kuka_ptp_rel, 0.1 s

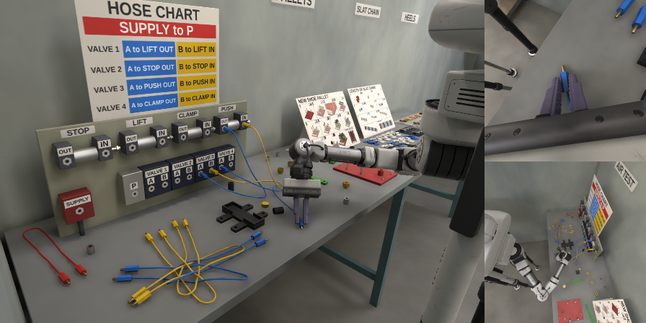R joints 56 68 -95 122 -72 89 -76, 518 137 16, -52 37 -77, 59 81 -1, 13. Torso joints 610. Base. Camera -50 710 504, 79 -50 -36, -53 -85 2

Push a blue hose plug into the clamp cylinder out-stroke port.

GRIP(0.0)
